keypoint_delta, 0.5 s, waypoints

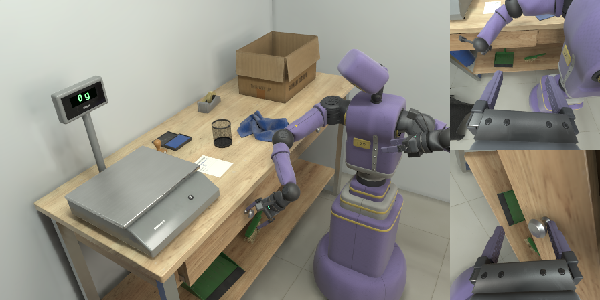R 32 972 1085, -72 69 12, -47 -60 64, 68. L 478 692 1070, -72 41 56, 66 13 74, 68. Camera 1021, -4 53 85, 100 8 0

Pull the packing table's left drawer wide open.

R569493475529503449501526444 L499500500501500500500500500
